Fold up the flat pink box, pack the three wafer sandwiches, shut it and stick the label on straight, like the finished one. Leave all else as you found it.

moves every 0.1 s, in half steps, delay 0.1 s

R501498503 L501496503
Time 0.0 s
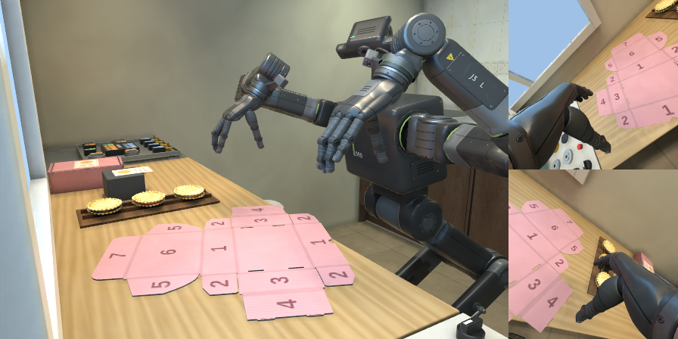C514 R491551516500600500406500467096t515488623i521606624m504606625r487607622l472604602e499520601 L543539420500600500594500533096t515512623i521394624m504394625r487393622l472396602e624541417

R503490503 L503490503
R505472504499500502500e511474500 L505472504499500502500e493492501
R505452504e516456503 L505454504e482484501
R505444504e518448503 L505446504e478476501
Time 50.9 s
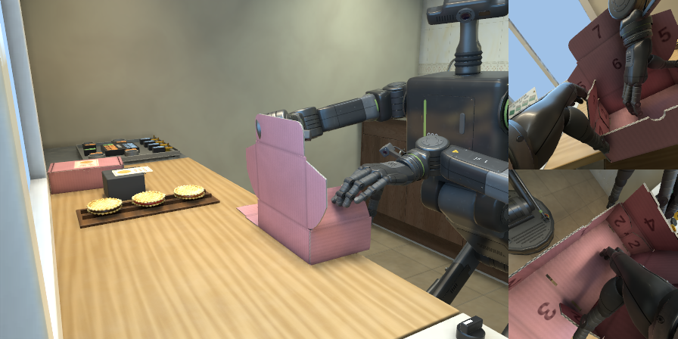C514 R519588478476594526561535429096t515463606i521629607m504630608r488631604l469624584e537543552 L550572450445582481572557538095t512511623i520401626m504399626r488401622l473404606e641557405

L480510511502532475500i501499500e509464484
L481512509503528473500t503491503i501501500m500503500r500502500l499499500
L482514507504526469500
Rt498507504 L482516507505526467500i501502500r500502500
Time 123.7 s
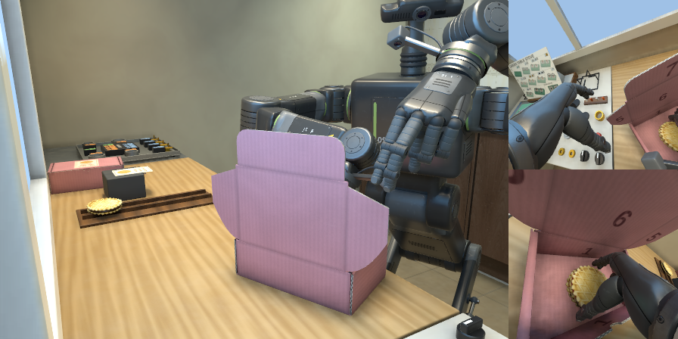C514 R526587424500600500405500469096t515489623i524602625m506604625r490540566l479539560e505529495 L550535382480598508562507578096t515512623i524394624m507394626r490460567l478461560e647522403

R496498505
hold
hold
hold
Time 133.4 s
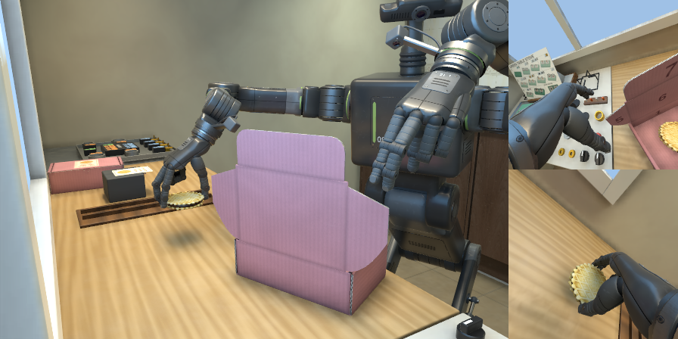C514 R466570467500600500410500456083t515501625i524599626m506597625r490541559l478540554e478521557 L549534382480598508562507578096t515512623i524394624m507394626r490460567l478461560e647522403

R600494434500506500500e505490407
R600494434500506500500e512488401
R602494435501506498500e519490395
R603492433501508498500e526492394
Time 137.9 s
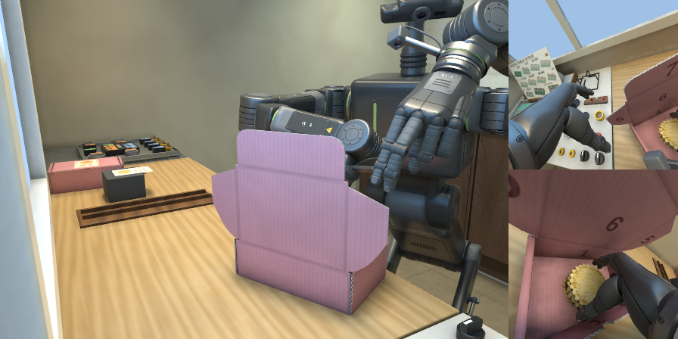C514 R526582424500600500405500469096t515489623i524605625m506605625r490540566l479539559e504525496 L550535382480598508562507578096t515512623i524394624m507394626r490460567l478461560e647522403

R500420515500492500500t500514501i500489501m500489500
R492434523502474501500t500514500i500488500m500488500
R480462526503450499500t500511500i500490500m500488500
R470488529504432500500t500511500i500490500m500488500e440490574
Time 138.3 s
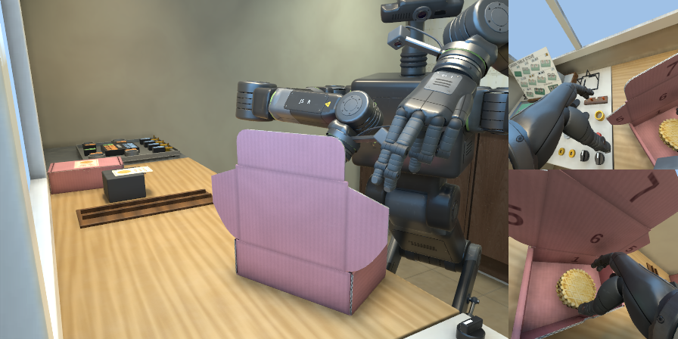C514 R525569427500600501409500458074t515504624i524592626m506593625r490540566l479539559e499518502 L550535382480598508562507578096t515512623i524394624m507394626r490460567l478461560e647522403

R466496529504424500500t500513500i500489500m500488500e439500583
R468496530504422500500t500507500i500490500m500488500e444506585
R469496528505422498500t500503500i500491500m500495500e451512584
R469496528505422498500t500502500i500495500m500495500e459510580
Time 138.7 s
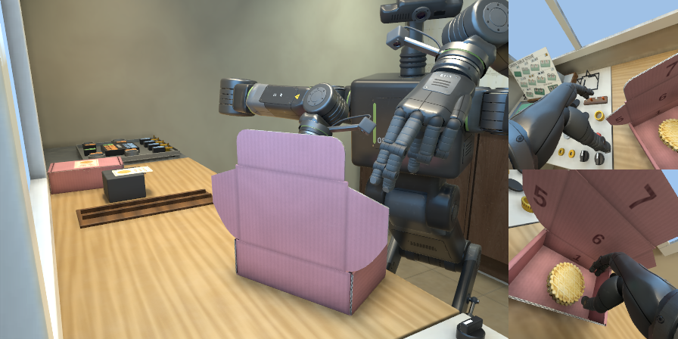C514 R519568432499600504441502419049t515516624i524580626m506579626r490540566l479539559e488518518 L549535382480598508562507578096t515512623i524394624m507394626r490460567l478461560e647522403

R469498528504422500500t500503500i500497500e466514575
R469496528503424499500i500498499m500497499e474514565
R466496529504422500500t501510499i499494499m500494499r500501498l500501498
R466496529504422500500t500501500i499500500m500499500r500501500l500500501
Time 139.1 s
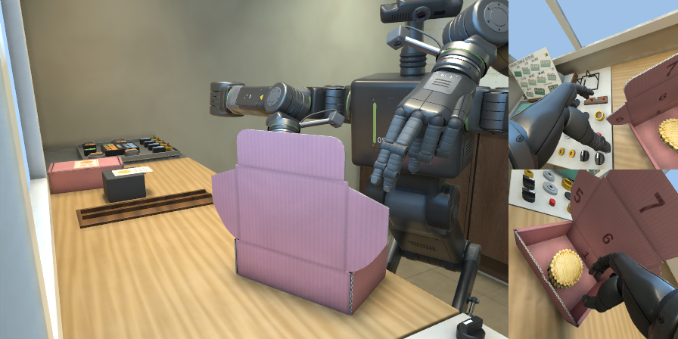C514 R513568437497600506491506401042t515518624i524575625m506575625r490540566l479539559e482521532 L549534382480598508562507578096t515512623i524394624m507394626r490460567l478461560e647521403

R469500528504422500500i500501500m500501500l500500501
R469496528503422499500r500500501
R469496528504422500500t500498500
R470496529504424500500
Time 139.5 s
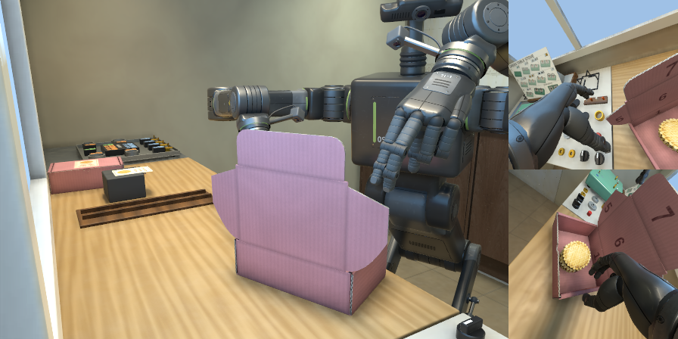C514 R506568443494600506542508409040t515519624i524575625m506575625r490541566l478539560e481526536 L549535382480598508562507578096t515512623i524394624m507394626r490460567l478461560e647522403

R474496526504426500500
R480498522503442499500
R487498514503462499500
R494498508502482501500
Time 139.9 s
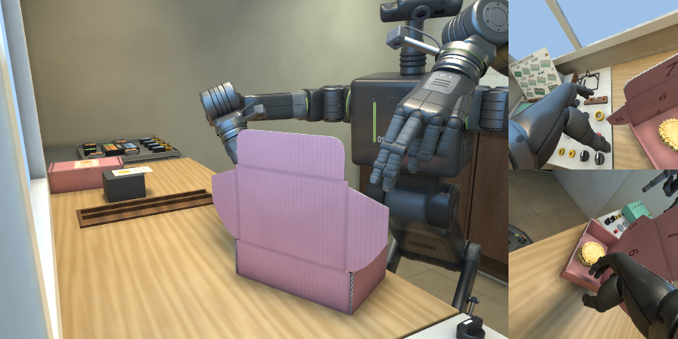C514 R501567447492600506576510436041t515519624i524575625m506575625r490541566l478539560e481528533 L549535382480598508562507578096t515512623i524394624m507394626r490460567l478461560e647522403

hold
R499498502
hold
hold
R502506501 L460482527487496484500t500492502i500502501m500503500
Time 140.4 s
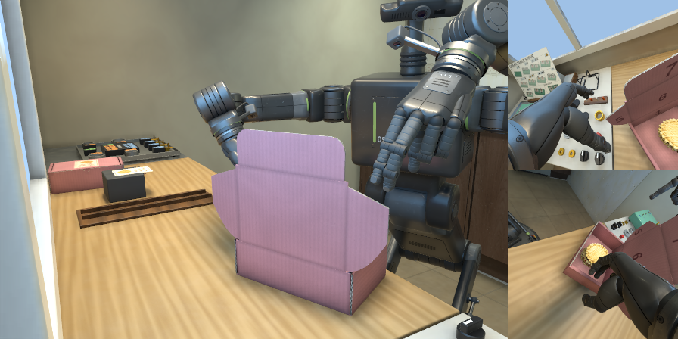C514 R500567447492599506580510440041t515519624i524575625m506575625r490541566l478539560e482528532 L549534382480598508562507578096t515512623i524394624m507394626r490460567l478461560e647521403

R502512501 L423466552474494469500t500487502i500508501m500508500
R498512504 L399468574474496474500t500484501i500512501m500511500
L403486574484496487500t500489500i500509500m500511500
L417498567492498499500t500491499i500505498m500511499
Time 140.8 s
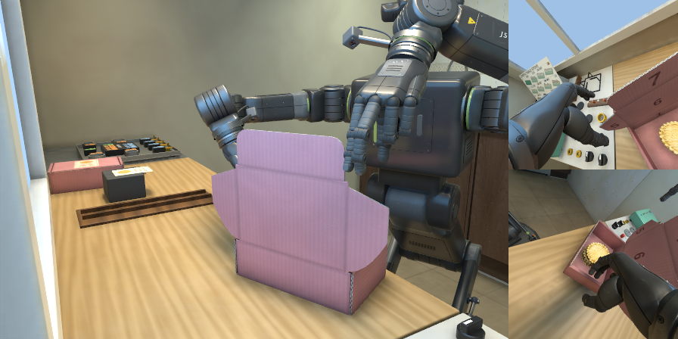C514 R500570447492599506579510440041t515519624i524575625m506575625r490541566l478539560e482529532 L536530391494600495561508579078t515497625i524406627m506403626r490460567l478461560e625513407

L430500557t500490500i500507499m500511500e430486527
Re499492502 L445500546496500505500t500486500i500510500m500512500
L452500540496500505500t500487500i500512500m500512500
L456498538496500505500t500490500i500512500m500512500
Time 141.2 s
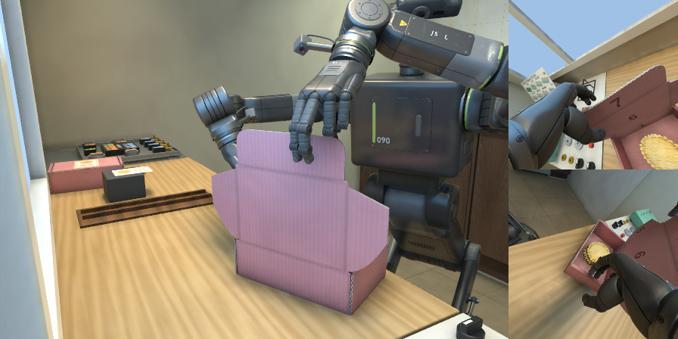C514 R500570448492599506579510440041t515519624i524575625m506575625r490541566l478539560e481528533 L522531402494599491560511579053t515484625i524416626m506417625r490460567l478461560e613511411

L461498535496500505500t500498500i500505500m500505500
L475498524t500498500i500505500m500505500
L492498509t500497500i500506500m500505500
Lm500505500
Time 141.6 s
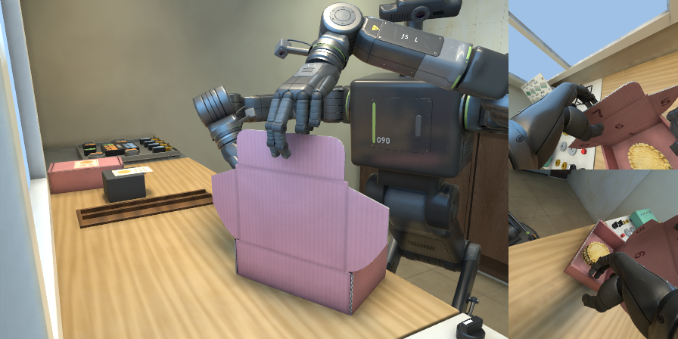C514 R500570448492599506579510440041t515519624i524575625m506575625r490541566l478539560e481528533 L514531407491599489560514579037t515478625i524425626m506427625r490460567l478461560e608511414

Lt500496500i500506500m500505500
Lt500495500i500506500m500505500
Li500506500m500505500
Lt500495500i500506500m500505500
